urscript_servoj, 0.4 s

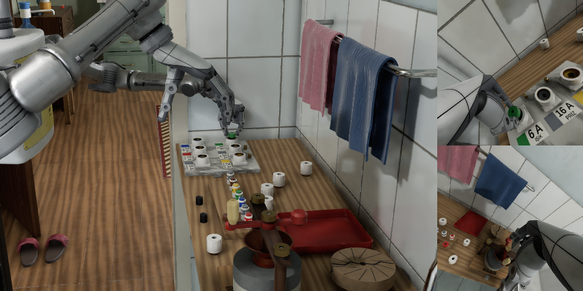R joints 68 82 -31 114 -99 92 -133, 536 -288 1168, 0 0 -100, 100 0 0, 104, tips 9 -10 133, 25 112 135, 7 113 135, -11 113 131. L joints 9 67 -13 105 48 -60 33, 596 548 847, 0 0 -100, -99 -12 0, 11, tips 15 -31 134, 16 -68 135, 7 -49 68, -12 -47 60. Torso joints 688. Base. Camera 625 -1321 1492, -4 94 -35, 100 4 0
servoj([1.1936, 1.4224, -0.5478, 1.9868, -1.7232, 1.6022, -2.3197]) # right
rq_move(0) # right
set_thumb([0.009, -0.010, 0.133]) # right
set_index([0.025, 0.112, 0.135]) # right
set_middle([0.007, 0.113, 0.135]) # right
set_ring([-0.011, 0.113, 0.131]) # right
servoj([0.1581, 1.1665, -0.2190, 1.8319, 0.8384, -1.0556, 0.5737]) # left
rq_move(228) # left
set_thumb([0.015, -0.031, 0.134]) # left
set_index([0.016, -0.068, 0.135]) # left
set_middle([0.007, -0.049, 0.068]) # left
set_ring([-0.012, -0.047, 0.060]) # left
set_torso([0.688])
set_base([0.000, 0.000, 0.0000])

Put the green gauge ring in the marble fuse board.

servoj([0.1593, 1.1660, -0.2196, 1.8359, 0.8362, -1.0592, 0.5773]) # left
rq_move(255) # left
set_thumb([0.015, -0.042, 0.131]) # left
set_index([0.018, -0.057, 0.132]) # left
set_base([0.000, 0.000, -0.0002])
